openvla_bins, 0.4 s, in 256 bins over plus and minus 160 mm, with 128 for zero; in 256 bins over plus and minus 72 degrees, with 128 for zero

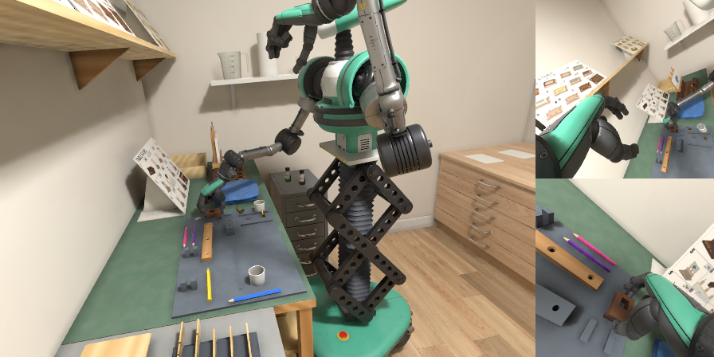R -212 129 1207, 8 94 34, -98 14 -15, 46, tips 15 16 124, 24 78 125, 7 78 125, -10 40 63, -21 39 57. L 41 -273 707, -30 73 62, 67 62 -41, 57, tips 15 -11 124, 23 -83 126, 6 -82 126, -10 -40 66, -21 -39 59. Base. Camera 1315, -8 -94 -34

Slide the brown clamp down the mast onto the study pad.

127 112 122 128 128 128 84 128 129 128 128 127 128 127 126 128 128 128 125 128 128 126 128 128 128 128 128 128 151 128 128 128 128 128 128 128 128 128 128 128 128 128 128 128 128 128 128
